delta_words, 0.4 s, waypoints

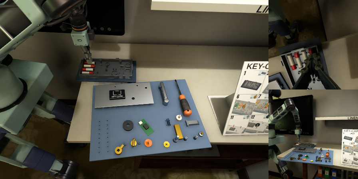R -215 567 602, 0 100 2, 1 -2 100, 0. Base. Camera 613, 2 81 59, 100 -3 0

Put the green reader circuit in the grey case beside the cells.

R right 9 up 59 near 12 cw 7 open 25 B500500500
